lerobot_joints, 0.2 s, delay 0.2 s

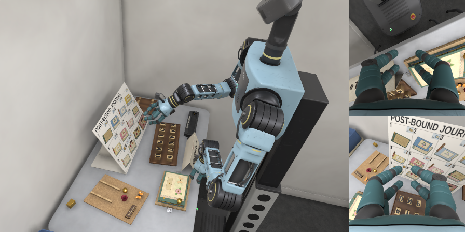R joints 0 24 -34 118 1 -56 115, 482 -82 269, 71 27 -65, 36 -93 0, 16, tips 19 -16 131, 19 16 131, -19 16 131, -19 -16 131. L joints 10 26 -83 102 10 -75 -35, 191 37 64, 7 -4 -100, 44 90 0, 34, tips 18 25 131, 19 -25 131, -19 -25 131, -19 25 131. Torso joints 881. Base. Camera 254 830 1083, 9 -76 -64, -98 -19 9
{"right_j1.pos": -0.4, "right_j2.pos": 24.4, "right_j3.pos": -34.4, "right_j4.pos": 118.0, "right_j5.pos": 1.1, "right_j6.pos": -56.4, "right_j7.pos": 114.5, "right_grip.pos": 15, "right_thumb_x.pos": 18.6, "right_thumb_y.pos": -16.3, "right_thumb_z.pos": 131.1, "right_index_x.pos": 18.6, "right_index_y.pos": 16.3, "right_index_z.pos": 131.3, "right_middle_x.pos": -18.6, "right_middle_y.pos": 16.2, "right_middle_z.pos": 130.8, "right_ring_x.pos": -18.6, "right_ring_y.pos": -16.3, "right_ring_z.pos": 131.3, "left_j1.pos": 10.2, "left_j2.pos": 26.1, "left_j3.pos": -82.7, "left_j4.pos": 102.2, "left_j5.pos": 9.7, "left_j6.pos": -75.0, "left_j7.pos": -34.6, "left_grip.pos": 30, "left_thumb_x.pos": 18.4, "left_thumb_y.pos": 24.7, "left_thumb_z.pos": 131.5, "left_index_x.pos": 18.6, "left_index_y.pos": -25.1, "left_index_z.pos": 131.0, "left_middle_x.pos": -18.6, "left_middle_y.pos": -24.8, "left_middle_z.pos": 131.0, "left_ring_x.pos": -18.6, "left_ring_y.pos": 25.2, "left_ring_z.pos": 131.3, "t1.pos": 880.5, "forward.pos": 0.0, "left.pos": 0.0, "turn_left.pos": 0.0}

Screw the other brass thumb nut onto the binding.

{"right_j1.pos": -0.4, "right_j2.pos": 24.4, "right_j3.pos": -34.4, "right_j4.pos": 117.9, "right_j5.pos": 1.1, "right_j6.pos": -56.4, "right_j7.pos": 114.5, "right_grip.pos": 15, "right_thumb_x.pos": 18.6, "right_thumb_y.pos": -16.5, "right_thumb_z.pos": 131.2, "right_index_x.pos": 18.6, "right_index_y.pos": 16.2, "right_index_z.pos": 131.3, "right_middle_x.pos": -18.6, "right_middle_y.pos": 16.3, "right_middle_z.pos": 131.6, "right_ring_x.pos": -18.6, "right_ring_y.pos": -16.3, "right_ring_z.pos": 131.4, "left_j1.pos": 10.7, "left_j2.pos": 27.5, "left_j3.pos": -79.2, "left_j4.pos": 102.7, "left_j5.pos": 14.6, "left_j6.pos": -75.5, "left_j7.pos": -33.9, "left_grip.pos": 30, "left_thumb_x.pos": 18.4, "left_thumb_y.pos": 25.3, "left_thumb_z.pos": 131.2, "left_index_x.pos": 18.6, "left_index_y.pos": -25.9, "left_index_z.pos": 130.7, "left_middle_x.pos": -18.6, "left_middle_y.pos": -24.4, "left_middle_z.pos": 131.0, "left_ring_x.pos": -18.6, "left_ring_y.pos": 25.3, "left_ring_z.pos": 131.7, "t1.pos": 880.5, "forward.pos": -0.1, "left.pos": 0.1, "turn_left.pos": 0.0}
